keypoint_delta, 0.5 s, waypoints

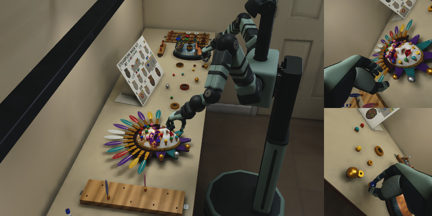R 294 1210 2232, -1 100 1, -98 -1 18, 5, tips 13 26 104, 13 51 105, 5 37 58, -8 34 52. L 54 1008 1222, 0 100 -1, 88 0 -48, 27, tips 13 -20 104, 18 -58 105, 3 -59 105, -10 -59 102. Base. Camera 1249, -1 59 81, 100 1 0

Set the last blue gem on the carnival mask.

R437466395496499502505499500t501505499i501495499m501500496r500500497 L499501499496499503504499499t500501500i500500500m500500500r500500501 B500500500
